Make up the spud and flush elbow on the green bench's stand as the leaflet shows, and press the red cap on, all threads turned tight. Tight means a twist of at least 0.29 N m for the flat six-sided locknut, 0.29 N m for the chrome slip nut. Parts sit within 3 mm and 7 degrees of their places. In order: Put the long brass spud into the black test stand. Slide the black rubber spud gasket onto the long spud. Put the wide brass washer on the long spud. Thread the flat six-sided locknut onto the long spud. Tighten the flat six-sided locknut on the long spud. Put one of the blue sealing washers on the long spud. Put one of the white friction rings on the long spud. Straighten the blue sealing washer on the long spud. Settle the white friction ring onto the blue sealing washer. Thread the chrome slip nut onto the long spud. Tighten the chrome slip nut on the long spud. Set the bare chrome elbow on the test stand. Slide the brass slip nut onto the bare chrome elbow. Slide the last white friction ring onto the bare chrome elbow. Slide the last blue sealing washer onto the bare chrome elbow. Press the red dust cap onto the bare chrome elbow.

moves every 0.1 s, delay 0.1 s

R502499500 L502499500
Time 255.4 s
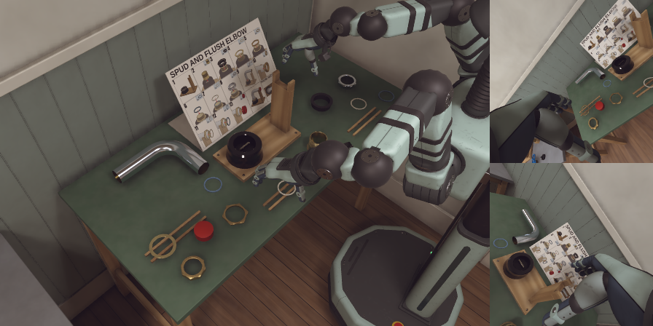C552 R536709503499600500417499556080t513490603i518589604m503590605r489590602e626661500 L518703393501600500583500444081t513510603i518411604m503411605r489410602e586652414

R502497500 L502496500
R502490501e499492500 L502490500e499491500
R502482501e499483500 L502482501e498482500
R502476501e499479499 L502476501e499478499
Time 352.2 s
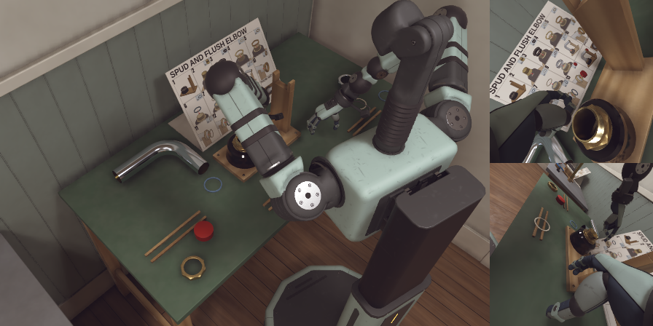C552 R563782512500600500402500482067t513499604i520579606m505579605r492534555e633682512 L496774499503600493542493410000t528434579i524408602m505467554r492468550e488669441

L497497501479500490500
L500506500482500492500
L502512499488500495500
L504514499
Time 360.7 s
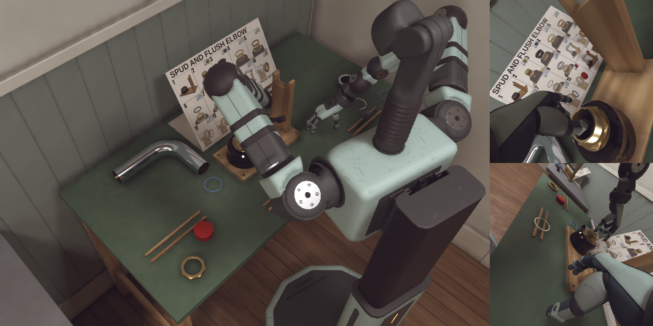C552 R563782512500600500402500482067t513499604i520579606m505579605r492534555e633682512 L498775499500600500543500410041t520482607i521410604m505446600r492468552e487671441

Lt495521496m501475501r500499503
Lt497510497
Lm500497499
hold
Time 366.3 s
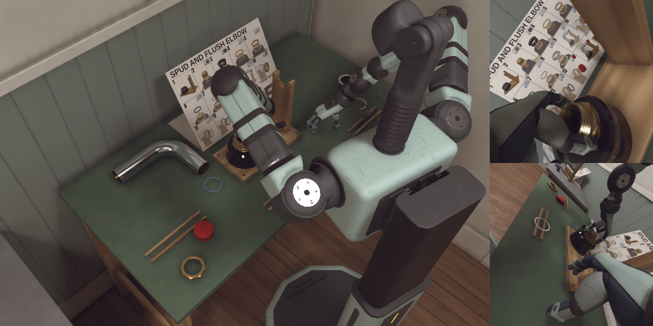C552 R563783512500600500402500482067t513499604i520579606m505579605r492534555e633682512 L497785500500600500550500414067t518498605i518417605m504420605r492464548e489678447

L500500499500517500500
L500501499500511500500t486478498i503516502m502508500
hold
Lt487478498i499508501m503510500
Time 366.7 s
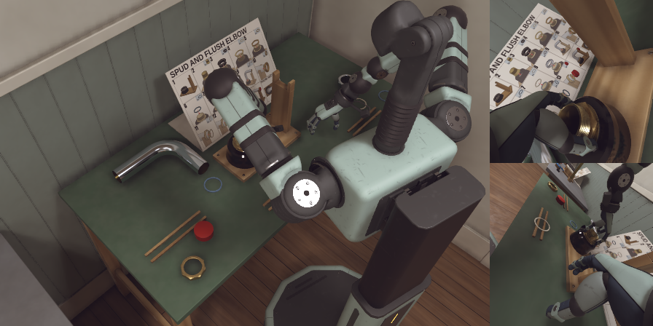C552 R563782512500600500402500482067t513499604i520579606m505579605r492534555e633682512 L498785500500600500536500407066t516499605i522421605m504419605r492464547e486677445

hold
L497500498500499500500t494489500i499503500m502506500
L499501499500494500500t501500500i501500500m500501500
L500501499500493500500t500501500m499500500
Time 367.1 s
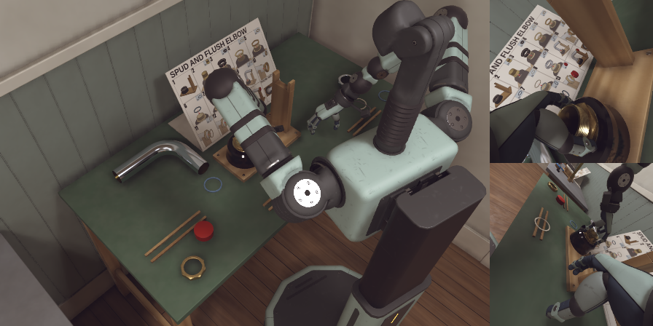C552 R563782512500600500402500482067t513499604i520579606m505579605r492534555e633682512 L498785500500600500536500407067t515499605i522422606m504418605r492464547e486677445

Li500499500m500499500
L500497498t501500500i499499500m500499500
L500491498t501501500i499499500m500499500
L500485499t501505500i499495500m500495500
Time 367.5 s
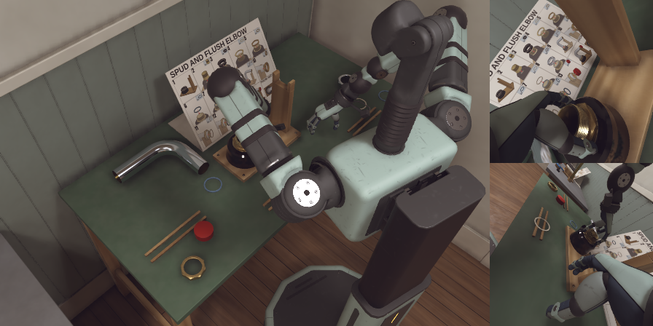C552 R563783512500600500402500482067t513499604i520579606m505579605r492534555e633682512 L498784500500600500542499409070t515501604i523420606m504416605r492464547e488676445

L500479499t499509499i498494500m501494500r500501504
L499479499t498509499i498495499r500502505
L500484499t498505499i498496499r500502506
L500490499m501500500r500501505
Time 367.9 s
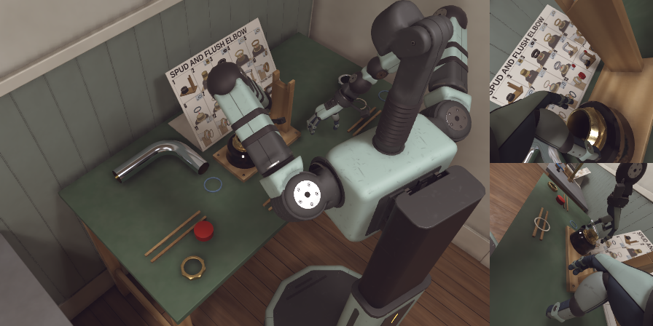C552 R563782512500600500402500482067t513499604i520579606m505579605r492534555e633682512 L498777500500600500542500409081t514509604i521414605m504411605r492465550e488671443

Lt499500500
hold
hold
Lm500501500
